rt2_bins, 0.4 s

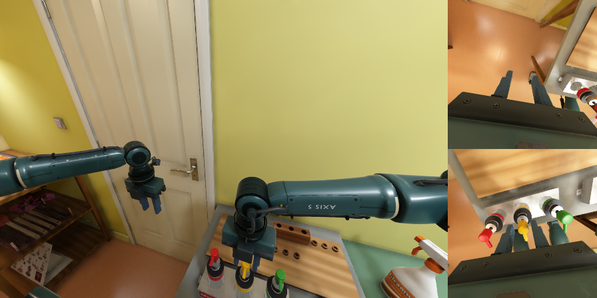R 343 44 176, 0 0 -100, -2 -100 0, 35. L 402 380 191, 1 0 -100, 1 -100 0, 40. Base. Camera 117 28 588, 86 28 -42, 31 -95 0

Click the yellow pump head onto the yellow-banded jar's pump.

0 126 113 184 128 128 128 70 128 128 128 128 128 128 162 128 128 128
